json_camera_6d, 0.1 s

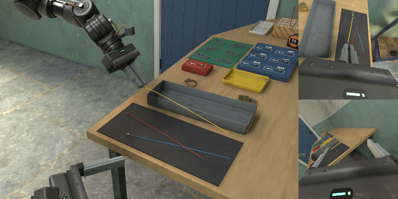R -33 153 492, 90 -17 41, 41 64 -65, 110. L -28 -51 887, 61 79 -6, -63 43 -65, 5. Camera 556, -1 -84 -54
{"right": {"position": [-0.033, 0.153, 0.492], "rotation": [0.153, -0.752, -0.641, 0.413, 0.638, -0.650], "gripper": 0.110}, "left": {"position": [-0.028, -0.051, 0.887], "rotation": [0.492, -0.430, -0.757, -0.626, 0.430, -0.651], "gripper": 0.005}}

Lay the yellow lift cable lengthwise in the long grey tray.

{"right": {"position": [-0.033, 0.153, 0.492], "rotation": [0.152, -0.752, -0.642, 0.413, 0.638, -0.650], "gripper": 0.110}, "left": {"position": [0.010, -0.080, 0.932], "rotation": [0.507, -0.465, -0.726, -0.569, 0.451, -0.687], "gripper": 0.000}}
